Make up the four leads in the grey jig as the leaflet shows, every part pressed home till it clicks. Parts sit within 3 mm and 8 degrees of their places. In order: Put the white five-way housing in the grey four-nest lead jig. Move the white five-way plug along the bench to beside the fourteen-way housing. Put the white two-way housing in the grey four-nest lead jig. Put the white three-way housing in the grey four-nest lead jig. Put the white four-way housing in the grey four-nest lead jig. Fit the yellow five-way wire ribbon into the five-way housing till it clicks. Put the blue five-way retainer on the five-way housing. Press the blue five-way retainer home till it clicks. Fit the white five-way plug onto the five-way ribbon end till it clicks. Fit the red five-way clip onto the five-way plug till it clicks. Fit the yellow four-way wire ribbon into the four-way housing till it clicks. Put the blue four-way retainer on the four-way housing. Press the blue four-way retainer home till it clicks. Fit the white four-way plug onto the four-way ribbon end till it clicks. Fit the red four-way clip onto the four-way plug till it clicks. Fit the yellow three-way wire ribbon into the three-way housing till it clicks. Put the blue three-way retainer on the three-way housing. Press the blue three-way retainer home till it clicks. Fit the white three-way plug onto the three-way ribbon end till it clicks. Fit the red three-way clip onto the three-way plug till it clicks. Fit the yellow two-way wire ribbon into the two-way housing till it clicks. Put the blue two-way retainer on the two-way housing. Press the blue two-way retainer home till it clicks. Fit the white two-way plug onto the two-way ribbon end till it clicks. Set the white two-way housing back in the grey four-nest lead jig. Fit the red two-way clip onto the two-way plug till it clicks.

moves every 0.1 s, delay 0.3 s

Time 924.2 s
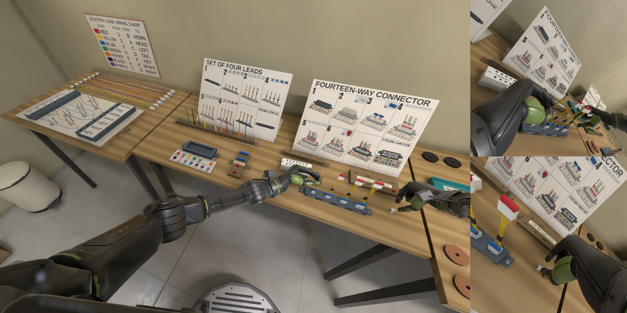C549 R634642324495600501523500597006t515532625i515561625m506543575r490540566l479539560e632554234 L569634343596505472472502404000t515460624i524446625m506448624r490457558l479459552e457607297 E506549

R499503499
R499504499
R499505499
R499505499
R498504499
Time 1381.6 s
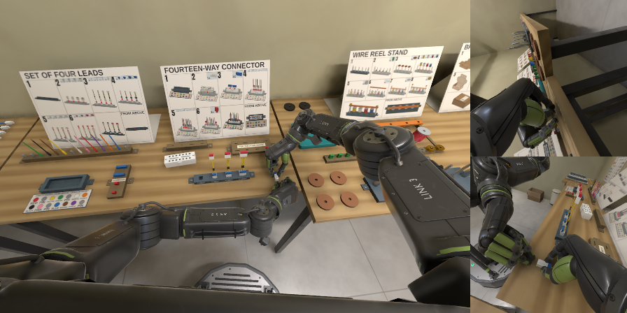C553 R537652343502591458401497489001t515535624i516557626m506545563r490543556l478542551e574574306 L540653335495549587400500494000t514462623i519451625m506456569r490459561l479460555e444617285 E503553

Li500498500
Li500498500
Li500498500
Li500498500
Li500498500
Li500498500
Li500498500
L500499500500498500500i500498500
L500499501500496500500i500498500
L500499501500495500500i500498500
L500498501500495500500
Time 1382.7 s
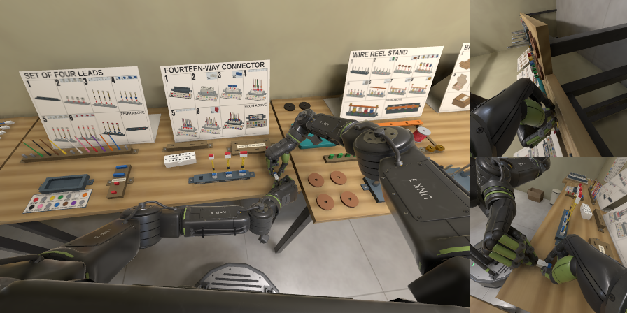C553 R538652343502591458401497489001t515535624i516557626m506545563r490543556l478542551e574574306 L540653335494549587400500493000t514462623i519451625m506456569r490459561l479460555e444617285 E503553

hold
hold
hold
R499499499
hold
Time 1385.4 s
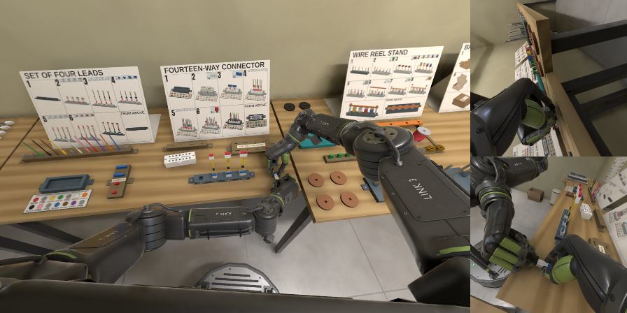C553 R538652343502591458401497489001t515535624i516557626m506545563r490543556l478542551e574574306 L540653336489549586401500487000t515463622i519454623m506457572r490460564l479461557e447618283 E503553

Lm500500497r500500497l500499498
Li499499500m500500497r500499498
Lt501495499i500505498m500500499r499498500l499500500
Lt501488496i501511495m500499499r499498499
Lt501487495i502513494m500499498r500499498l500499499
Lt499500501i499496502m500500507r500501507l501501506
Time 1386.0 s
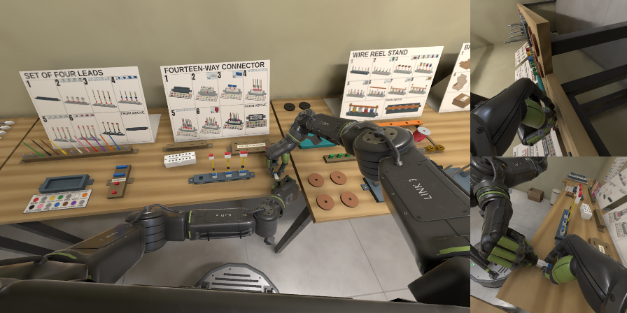C553 R538652343502591458401497489001t515535624i516557626m506545563r490543556l478542551e574574306 L540653335489549586401500487000t515465623i518451624m506456567r490460560l479460554e447618283 E503553

Lt500502502i500495502r500502507
Lt500501501
Lt501498500
Lt501496500
Li499500500
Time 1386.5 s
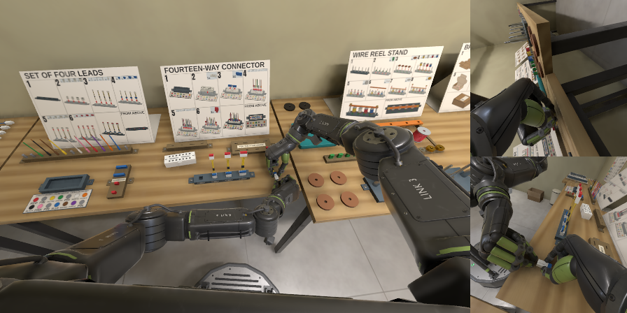C553 R537652343502591458401497489001t515535624i516557626m506545563r490543556l478542551e574574306 L540653335489549586401500487000t514464624i517449625m506457573r490460565l479461559e447618283 E503553

hold
Lt500496501i500502500
hold
Rt501516494i503484494 Lt501497499i501504499
Lt501490496i502511496m500500497r500500497l500500497
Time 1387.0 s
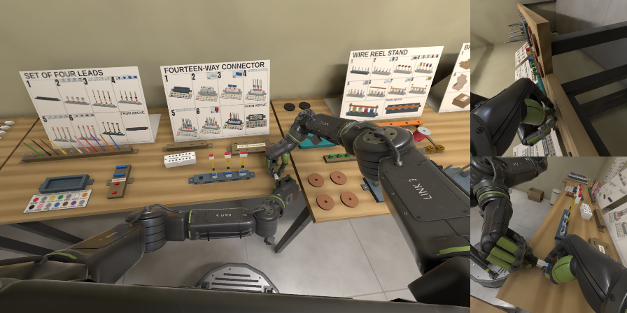C553 R537652343502591458401497489001t515535624i516557626m506545563r490543556l478542551e574574306 L540653335489549586401500487000t515461624i516447626m506456574r490460566l479461560e447618283 E503553

Lt501495498i501506498
Li500505498m500500497r500500497
Lm500500497r500499498l500499498
Lr500499498
hold
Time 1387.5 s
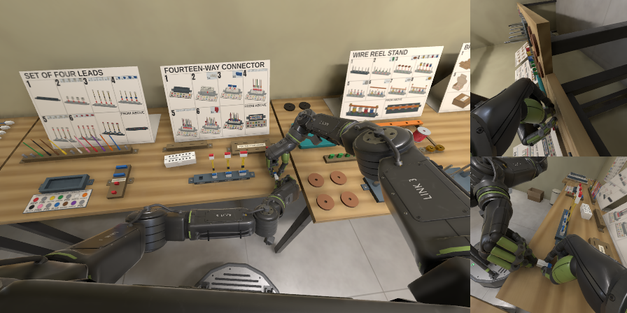C553 R537652343502591458401497489001t515535624i517557626m506545563r490543556l478542551e574574306 L540653335489549586401500487000t515460625i517449625m506456571r490460563l478461557e447618283 E503553

Lt500496498m500500499l501500499
hold
Li501504499
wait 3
L497499499
L496499499
L497499500t501496499
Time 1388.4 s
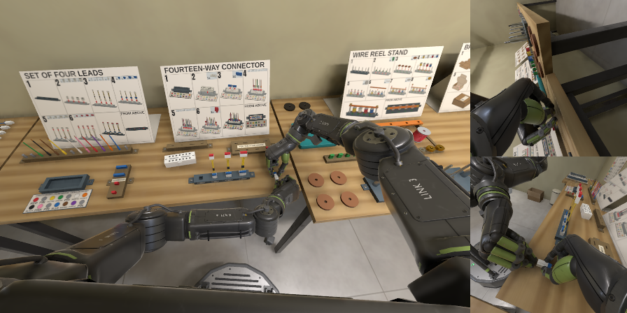C553 R538652343502591458401497489001t515535624i517557626m506545563r490543556l478542551e574574306 L540653335489549586401500487000t514460624i517449626m506456568r490459561l479460555e447618283 E503553

L498499501
hold
L499499501
hold
hold
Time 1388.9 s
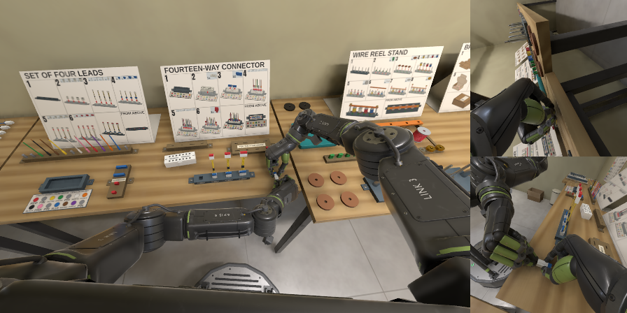C553 R538652343502591458401497489001t515535624i517557626m506545563r490543556l478542551e574574306 L539653336489549586401500487000t515460624i517449626m506456568r490459561l479460555e446618283 E503553

hold
Li501503499
Lt500497499
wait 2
L499499500
L499499501
hold
L499499501t501491497i501508497
Lt502479491i503520490r500499499
Lt504469483i506531482m500500498r500499498l500500498
Lt504469483i506531481m500500497r500499497
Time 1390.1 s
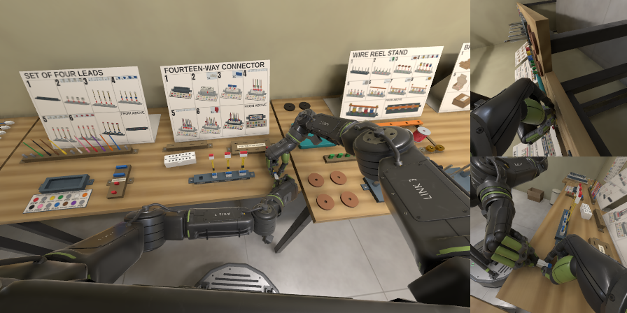C553 R538652343502591458401497489001t515535624i517557626m506545563r490543556l478542551e574574306 L540653336489549586401500487000t515460624i518449626m506456568r490459561l479460555e446618283 E503553

Lt505468483m500500497l500499498
Li507532481m500500497r500499497l500499498
Lm500499498
Rt503516494i502485494 Lm500499498l500499498
Lt505469483i507531481
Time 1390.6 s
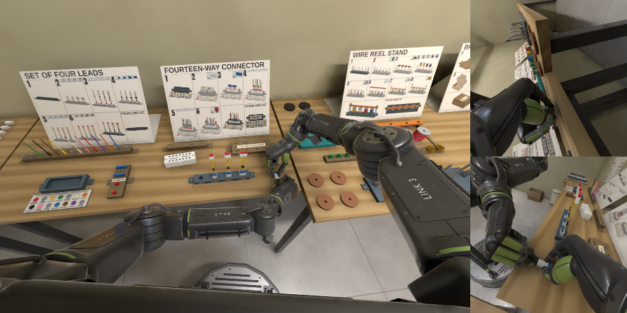C553 R538652343502591458401497489001t515535624i517557626m506545563r490543556l478542551e574574306 L540653336489549586401500487000t514459623i517450625m506456565r490458558l479459553e446618283 E503553

Rt503514495i502487495 Lt506468484i507532481
Rt502511497i501490497
Rt502509498i501493498
Rt501507498i500494498m500500501r500500501 Li507533481r499499500
Rt501506498i501495498m500500502r500499502l501499501 Lt506467483
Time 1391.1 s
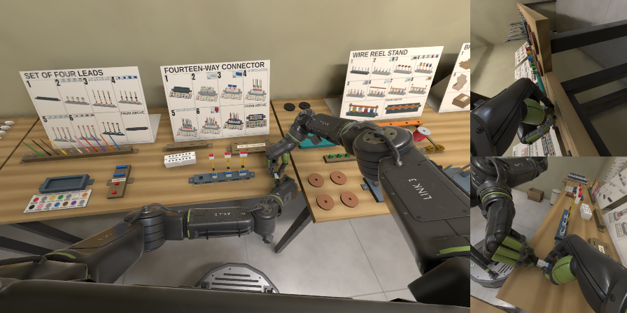C553 R537652343502591458401497489001t515534624i516557626m506545563r490543556l478542551e574574306 L540653336489549586401500487000t514459624i517450625m506455563r490458556l478458551e446618283 E503553

Rt501505499i501496499m500499503r500499502l501499502
Rt500503500i500497500m500499503r500499503l501499503
Rm500499504r500499504l500499503
Ri500497499m500500504l500499503
Rr500499503l500499503
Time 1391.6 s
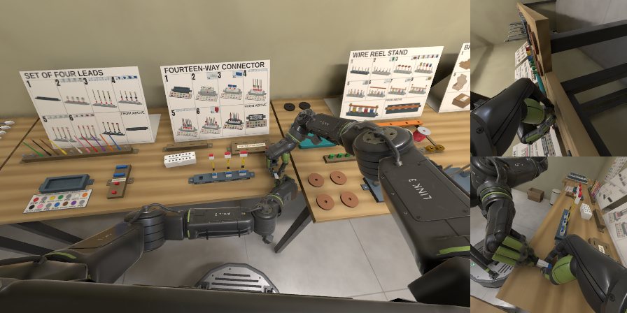C553 R538652343502591458401497489002t515534624i516557626m506544565r490542557l479541552e574574306 L540653336489549586401500487000t513458624i517451625m506455563r489457556l478458551e446618283 E503553

hold
hold
Rt500503499i500498499m500500501
Rt500501500i500499500
Rt500499500i500501500m500500499
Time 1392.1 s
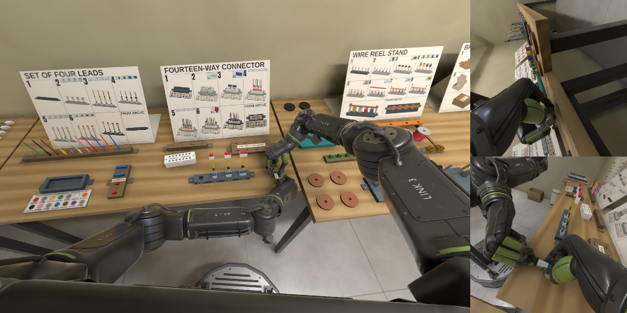C553 R537652343502591458401497489003t515533625i516557626m506544570r490541562l479539557e574574306 L540653336489549586401500487000t513458624i517451625m506455563r489457556l478458551e446618283 E503553

Rt500497500i500503500m500500499
Rt500495500i499505500
Rt500495500i499507500m500500502r500500501l500500501
Rt500499500r500500502l500500502
Ri500503499m500500502
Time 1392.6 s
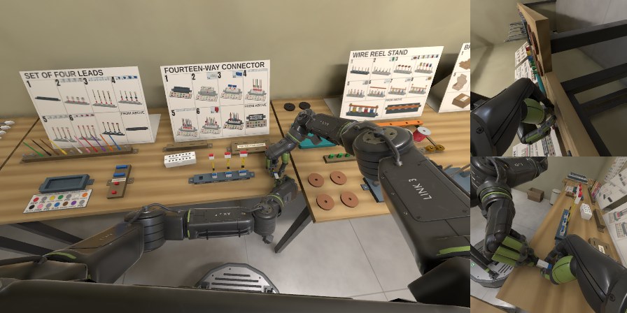C553 R537652343502591458401497489006t515531625i516559626m507544569r490541563l479539557e574575306 L540653336489549586401500487000t513458624i517451625m506455563r489457556l478458551e446618283 E503553

Rt500502499m500500502r500500502
Rl501500501
Rm500500502
Rr500500501
hold
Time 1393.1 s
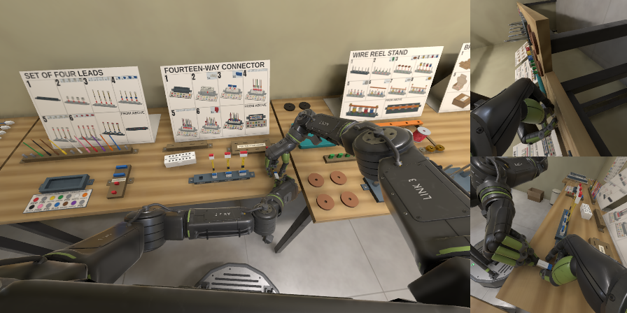C553 R537652343502591458401497489010t515529625i515564625m507544572r490540565l478539559e574575306 L540653336489549586401500487000t512458624i517450625m506455563r489457556l478458551e446618283 E503553

Ri500499500
hold
hold
hold
hold
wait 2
